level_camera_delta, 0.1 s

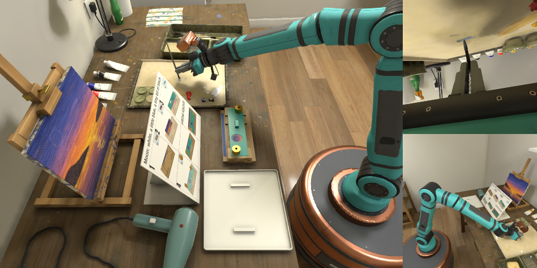R -124 706 922, -87 47 13, -14 0 -99, 6. Base. Camera 763, -3 78 62, 100 4 0

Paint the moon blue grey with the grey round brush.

R500501504500500500494 B500500500
